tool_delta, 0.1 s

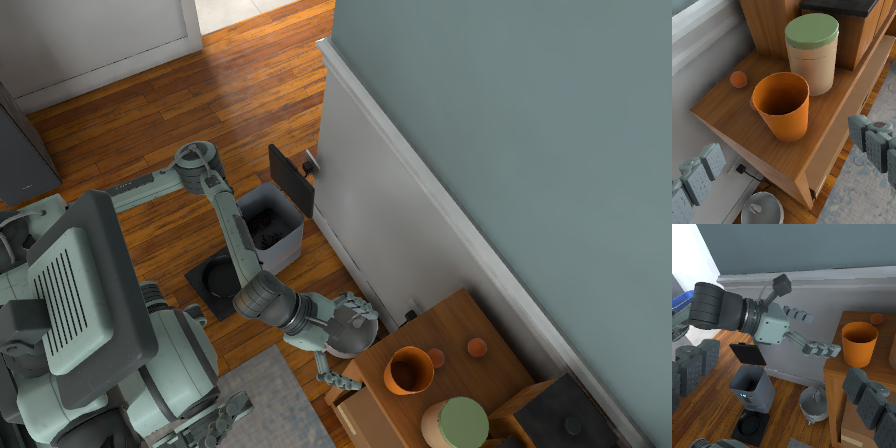R -7 756 44, 41 37 83, 73 41 -54, 116. L 145 897 177, 77 60 -21, -26 0 -96, 116. Camera 1757, 9 90 43, 99 -10 0

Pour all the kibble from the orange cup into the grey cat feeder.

done
